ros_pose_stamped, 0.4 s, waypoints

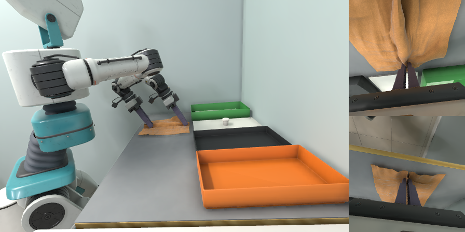R 416 5 17, 42 -28 -86, 56 83 0, 5. L 566 -103 17, 39 -27 -88, 56 83 0, 7. Base. Camera 55 -843 330, 50 82 -29, 84 -54 -9
right_pose: {position: {x: 0.4162, y: 0.0048, z: 0.0175}, orientation: {x: 0.283, y: 0.923, z: -0.074, w: 0.250}}
right_gripper: {position: 0.0054}
left_pose: {position: {x: 0.5664, y: -0.1029, z: 0.0173}, orientation: {x: 0.284, y: 0.927, z: -0.073, w: 0.235}}
left_gripper: {position: 0.0068}
base: {forward: 0.0000, left: 0.0000, turn_left: 0.000}

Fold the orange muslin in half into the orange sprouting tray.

right_pose: {position: {x: 0.4167, y: 0.0053, z: 0.0266}, orientation: {x: 0.284, y: 0.923, z: -0.075, w: 0.250}}
right_gripper: {position: 0.0057}
left_pose: {position: {x: 0.5657, y: -0.1022, z: 0.0254}, orientation: {x: 0.284, y: 0.928, z: -0.073, w: 0.231}}
left_gripper: {position: 0.0063}
base: {forward: 0.0002, left: 0.0000, turn_left: 0.000}
